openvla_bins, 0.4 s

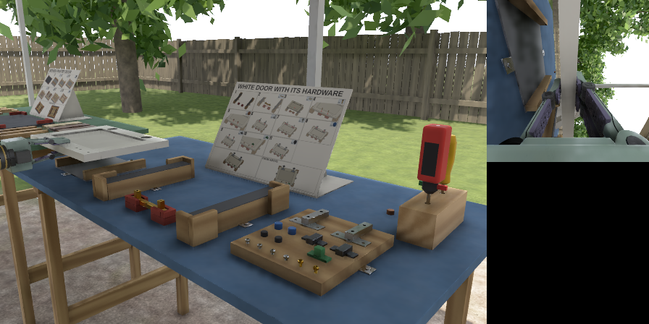R -524 -45 1201, 70 -21 68, -2 -96 -27, 20. Base. Camera 360, 0 -97 -26

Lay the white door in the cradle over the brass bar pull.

128 128 128 128 128 128 22 130 88 128
